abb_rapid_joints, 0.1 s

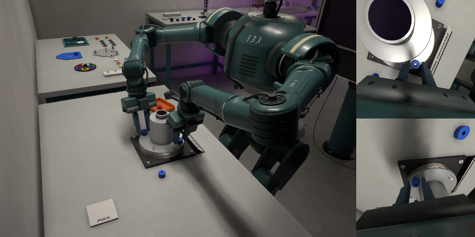R joints 82 34 -92 101 -89 70 -34, 442 -60 57, -4 29 -96, -99 -16 -1, 28. L joints 89 35 -104 123 -100 62 9, 346 40 57, 4 -28 -96, -99 -16 1, 28. Torso joints 401. Base. Camera 676 739 593, -36 -78 -51, -91 40 2
T_ROB_R: MoveAbsJ [81.6,34.3,-92.0,100.7,-89.0,70.2,-34.2], vmax, fine, tool0;
T_ROB_R: g_MoveTo 28.0;
T_ROB_L: MoveAbsJ [89.3,35.3,-103.8,123.5,-100.5,62.0,8.8], vmax, fine, tool0;
T_ROB_L: g_MoveTo 27.9;
Set_torso [401.1];
Set_base [0.0,0.0,0.0];

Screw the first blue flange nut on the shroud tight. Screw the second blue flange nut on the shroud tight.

T_ROB_R: MoveAbsJ [81.6,29.8,-91.2,92.9,-82.6,77.1,-64.0], vmax, fine, tool0;
T_ROB_R: g_MoveTo 36.0;
T_ROB_L: MoveAbsJ [84.8,33.9,-100.1,127.5,-112.3,70.0,42.3], vmax, fine, tool0;
T_ROB_L: g_MoveTo 35.9;
